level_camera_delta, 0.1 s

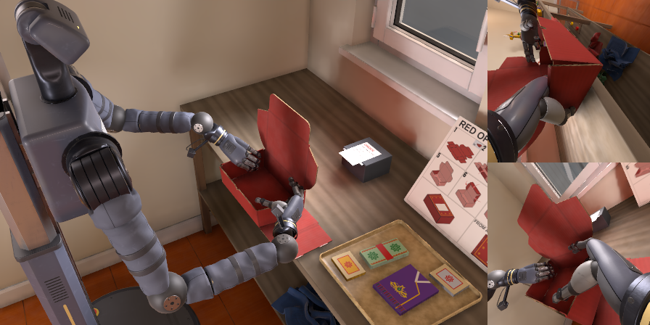R 50 946 1030, -49 16 86, 85 -11 51, 96, tips 15 -12 123, 24 106 124, 7 106 126, -10 40 66, -21 40 59. L -21 1021 1246, 59 74 33, -47 -1 88, 4, tips 15 -39 122, 20 -58 124, 4 -58 123, -12 -57 121, -28 -59 109. Base. Camera 1808, -3 63 78, 100 5 0

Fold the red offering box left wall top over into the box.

R500500500t500500500i500500500m500500500r500500500l500500500 L500500500500500500496t503474488i500511495m500508498r500505498l500500500 B500500500
